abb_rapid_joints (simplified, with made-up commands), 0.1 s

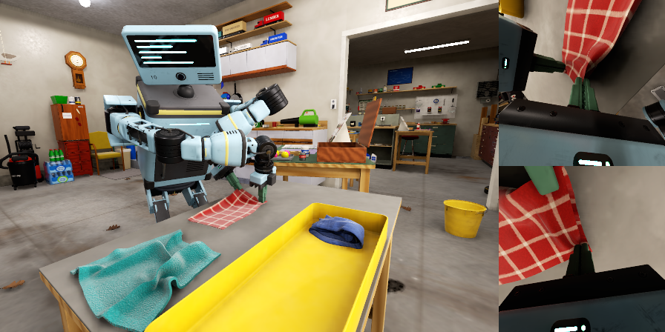R joints 108 -14 -85 57 88 -87 -133, 466 161 17, -24 12 -96, -37 91 20, 2. L joints 139 6 -124 135 64 -92 72, 382 105 51, 54 29 -79, -69 -38 -61, 2. Torso joints 294. Base. Camera 1165 -348 302, -83 54 -18, 55 84 -2
T_ROB_R: MoveAbsJ [108.1,-14.1,-85.2,56.5,87.8,-87.2,-133.4], v10, fine, tool0;
T_ROB_R: g_MoveTo 1.6;
T_ROB_L: MoveAbsJ [139.2,5.5,-123.7,135.4,63.9,-92.5,71.8], v10, fine, tool0;
T_ROB_L: g_MoveTo 2.4;
Set_torso [293.9];
Set_base [0.0,0.0,0.0];

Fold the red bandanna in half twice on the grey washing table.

T_ROB_R: MoveAbsJ [107.7,-14.3,-85.4,56.1,87.6,-86.8,-133.7], v20, fine, tool0;
T_ROB_R: g_MoveTo 0.0;
T_ROB_L: g_MoveTo 20.4;
Set_base [0.0,0.1,0.0];
